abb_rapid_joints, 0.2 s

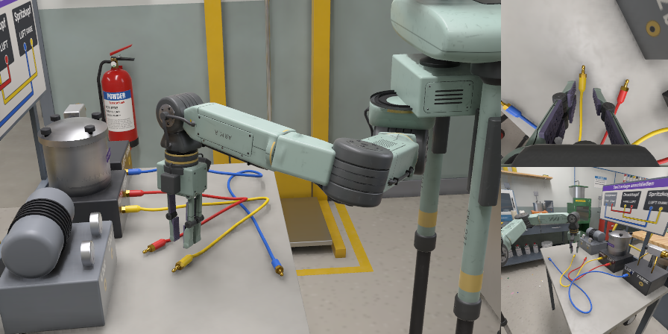R joints -69 102 79 110 80 96 81, 684 113 918, 5 7 -100, 84 -55 0, 29. Torso joints 617. Base. Camera 589 1200 1503, -4 -92 -38, -100 5 -3
MoveAbsJ [-68.6,102.4,79.5,109.6,79.7,96.1,80.9], vmax, fine, tool0;
g_MoveTo 29.2;
Set_torso [616.9];
Set_base [0.0,0.0,0.0];

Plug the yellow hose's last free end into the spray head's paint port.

MoveAbsJ [-68.4,102.5,79.8,109.5,79.9,96.2,80.2], vmax, fine, tool0;
